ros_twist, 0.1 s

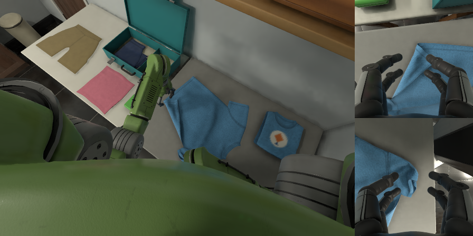R 124 -46 866, 0 0 -100, -85 53 0, 59, tips 19 -37 147, 18 38 147, -18 38 147, -18 -37 147. L 437 154 878, 0 0 -100, 85 -53 0, 46, tips 18 31 147, 18 -31 147, -18 -31 147, -18 31 147. Base. Camera 85 11 1564, 34 7 -94, 20 -98 0

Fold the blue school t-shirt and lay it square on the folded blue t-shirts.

right_twist: {linear: {x: -0.003, y: -0.002, z: 0.007}, angular: {x: 0.00, y: 0.00, z: 0.00}}
right_gripper: {position: 0.059}
right_thumb: {thumb_x: 0.000, thumb_y: 0.000, thumb_z: 0.000}
right_index: {index_x: 0.000, index_y: 0.000, index_z: 0.000}
right_middle: {middle_x: 0.000, middle_y: 0.000, middle_z: 0.000}
right_ring: {ring_x: 0.000, ring_y: 0.000, ring_z: 0.000}
left_twist: {linear: {x: 0.000, y: 0.000, z: 0.000}, angular: {x: 0.00, y: 0.00, z: 0.00}}
left_gripper: {position: 0.046}
left_thumb: {thumb_x: 0.000, thumb_y: 0.000, thumb_z: 0.000}
left_index: {index_x: 0.000, index_y: 0.000, index_z: 0.000}
left_middle: {middle_x: 0.000, middle_y: 0.000, middle_z: 0.000}
left_ring: {ring_x: 0.000, ring_y: 0.000, ring_z: 0.000}
cmd_vel: {linear: {x: 0.000, y: 0.000}, angular: {z: 0.00}}
